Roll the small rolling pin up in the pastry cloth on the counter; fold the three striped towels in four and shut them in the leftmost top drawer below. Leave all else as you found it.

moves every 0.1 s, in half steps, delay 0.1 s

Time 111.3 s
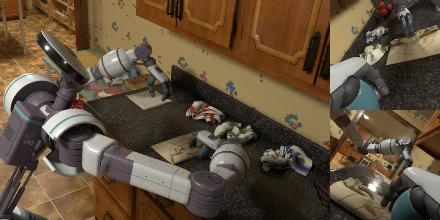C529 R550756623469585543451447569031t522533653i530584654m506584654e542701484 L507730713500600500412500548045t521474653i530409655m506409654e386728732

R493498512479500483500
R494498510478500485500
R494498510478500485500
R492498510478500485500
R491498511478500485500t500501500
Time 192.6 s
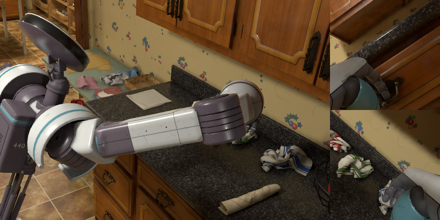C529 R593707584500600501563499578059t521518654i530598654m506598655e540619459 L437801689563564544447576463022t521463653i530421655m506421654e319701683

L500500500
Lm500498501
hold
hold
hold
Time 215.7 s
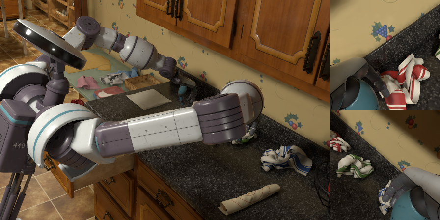C529 R593707584500600501563499578059t521518654i530598654m506598655e540619459 L547740720506600504418508443030t522466653i530417654m506415654e416641690

L525546503t500502500i500499500e520552503
L519548501
L513548502e518538499
L509546502e512540501
L504528501e503528502
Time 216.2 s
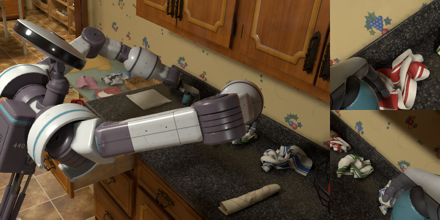C529 R593707584500600501563499578059t521518654i530598654m506598655e540619459 L553752721508600505420510440032t522468653i530416655m506415654e422654691

hold
hold
Li500499500m499501500
hold
hold
hold
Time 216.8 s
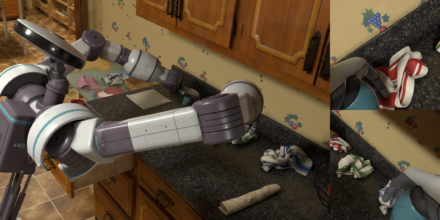C529 R593707584500600501563499578059t521518654i530598654m506598655e540619459 L553754721509599506420510440032t522468653i530416655m505416654e422657691

hold
hold
L500506500
L502512501
L502516501
L502514501m501500500
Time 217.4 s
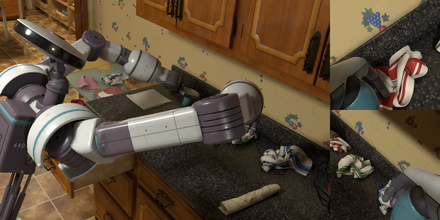C529 R593707584500600501563499578059t521518654i530598654m506598655e540619459 L553755721509599506420510440032t522468653i530416654m505416654e423658691

hold
Lm501500501
L500508500t500501501
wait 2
L500510500m499500500
hold
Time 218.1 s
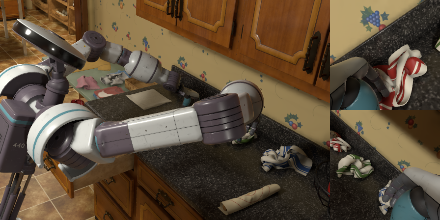C529 R593707584500600501563499578059t521518654i530598654m506598655e540619459 L553756721509599505420510440031t521467653i530416655m506416655e423658691

Li499500500
L500508500t500502501
Lt500501500m500502499
Lt500497500i501504500m500505499
Lt500495500m500506500
Li501505500
L500510503t501495500i500505500m500505500
Lt501495500i500505500m500506500
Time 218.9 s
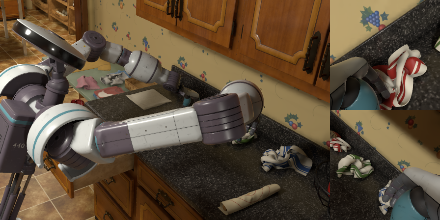C529 R593707584500600501563499578059t521518654i530598654m506598655e540619459 L553756721508599505420510440024t521464653i530419655m505421655e423658691

Lt500495500i500505500
L502508501t500494500i500505500m500505500
Lt500494500i500505500m500506500
Lt500494500i500505500m500506500
L500510503t500494500i500505500m500506500
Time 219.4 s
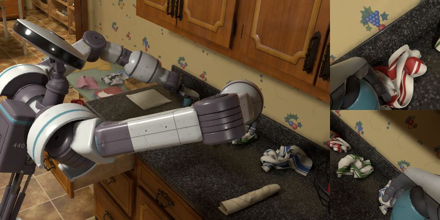C529 R593707584500600501563499578059t521518654i530598654m506598655e540619459 L553756721509599506420510440008t521457654i530428655m505430655e423658691

Lt500494500i500506500m500506500
L499508502t500494500i500506500m500506500
Lt500493499i500506499m500506499
L500510500t500496499i500508499m501503499
Lt501486496i499509497m501506497
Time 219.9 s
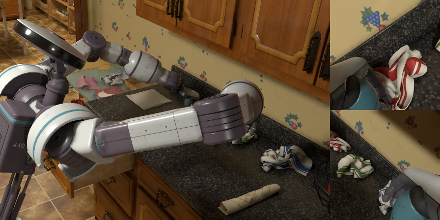C529 R593707584500600501563499578059t521518654i530598654m506598655e540619459 L553756721509599506420511440000t521454655i530433656m505435656e423658691

Lt502473490i499516493m501510494
Lt504462484i498523489m501514493
Lt504461483m501515492
hold
hold
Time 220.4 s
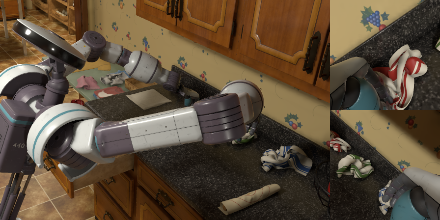C529 R593707584500600501563499578059t521518654i530598654m506598655e540619459 L553756721509599506420511440000t523452655i532435655m504436655e423658691

Lm503507496
hold
hold
Le499508502
Lm500509495
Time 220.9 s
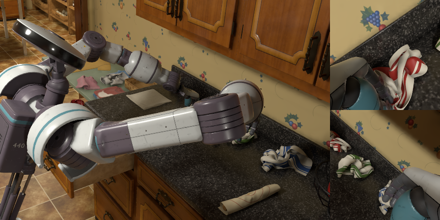C529 R593707584500600501563499578059t521518654i530598654m506598655e540619459 L553756721509599506420511440000t524451654i533434655m507441653e423658691

hold
hold
hold
L497486498503500500500
L494462495504500498500
L492436494506502495500
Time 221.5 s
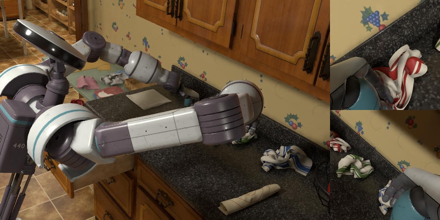C529 R593707584500600501563499578059t521518654i530598654m506598655e540619459 L553756721509599506420511440000t523451654i533434655m505442653e422658691

L488424489505502494500m502507496
L483422482506504492500
L480426480506504492500e449468512
L478436479505504494500e452476511
L480448483504502495500
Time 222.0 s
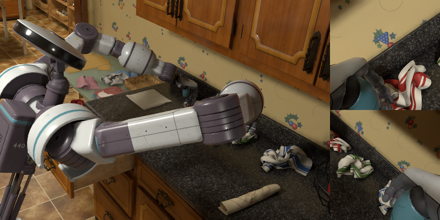C529 R593707584500600501563499578059t521518654i530598654m506598655e540619459 L550739718515598511420518443000t524450654i533434655m507441653e412649693

L488470489502502497500
L496492495
hold
hold
hold
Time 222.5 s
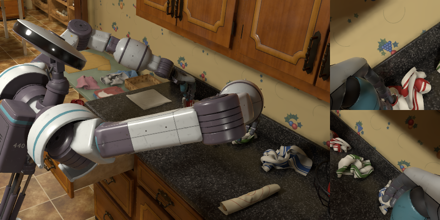C529 R593707584500600501563499578059t521518654i530598654m506598655e540619459 L547730715518597514420523445000t524450654i533434655m507441653e407646695

hold
L492480491501502496500
L483462480502502494500
L475446474506502492500
L473444470506504492500
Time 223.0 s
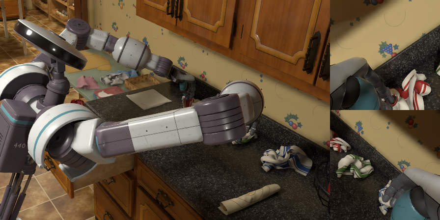C529 R593707584500600501563499578059t521518654i530598654m506598655e540619459 L547728714520597514420524445000t524450654i533434655m507441653e404645695

L472438467506504489500
L471436466506504489500
L467432463507504490500
L465426459507506490500e442488504
L464422458507506488500
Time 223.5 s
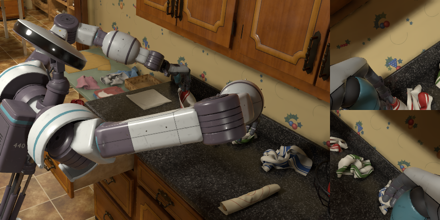C529 R593707584500600501563499578059t521518654i530598654m506598655e540619459 L540712706529594519421534449000t524450654i533434655m507441653e391640697

L461424459507506488500
L461420459507506488500
L459424457507506488500
L461426459508506486500
L463428460506506485500
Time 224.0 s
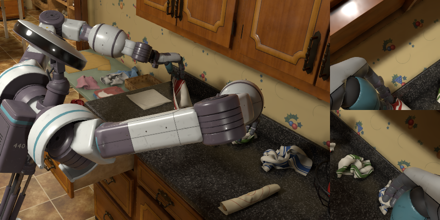C529 R593707584500600501563499578059t521518654i530598654m506598655e540620459 L529690694541588524423548457000t524450654i533434655m507441653e375637697

L464430461505506486500
L465434464507506488500
L468440466506506489500e457504498
L471446469506506489500
L473450473504506491500
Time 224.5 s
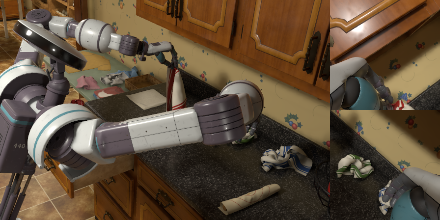C529 R593707584500600501563499578059t521518654i530598654m506598655e540620459 L521673685552581527427558463000t524450654i533434655m507441653e362637696

L476458475503504492500
L486472485502502494500
hold
hold
L502502501
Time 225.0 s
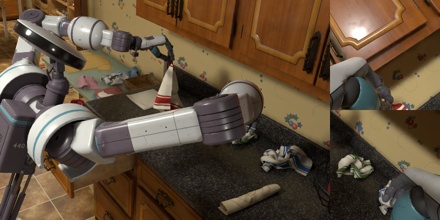C529 R593707584500600501563499578059t521518654i530598654m506598655e540619459 L516663679558576527431564468000t524450654i533434655m507441653e356637695

hold
hold
hold
hold
hold
